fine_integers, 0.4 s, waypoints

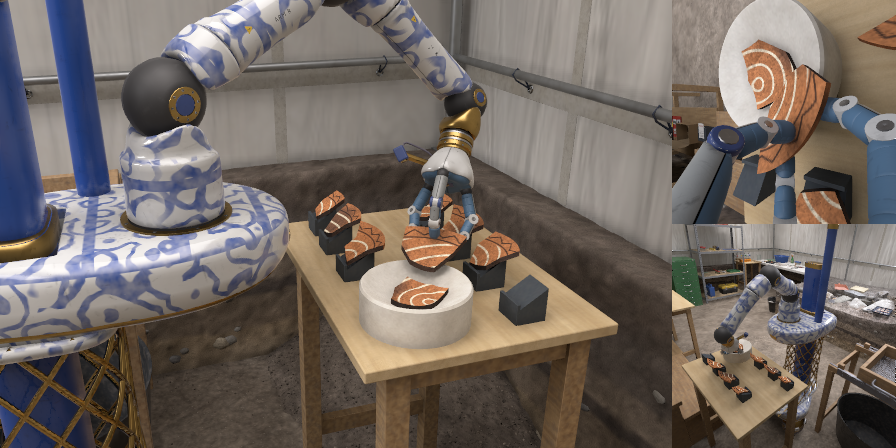R 467 -17 109, -45 -52 -73, 46 57 -68, 32, tips 0 2 141, 29 19 148, -30 19 148. Base. Camera 23 -925 529, 27 89 -37, 96 -29 -1
46700,-1679,10936,-9150,-25408,9979,3224,0,189,14071,2938,1854,14753,-3021,1908,14772,0,0,0

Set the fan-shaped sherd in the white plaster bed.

46423,-2007,9536,-9537,-25405,10197,3188,0,509,13848,2895,1541,14690,-3003,1635,14722,11,10,2
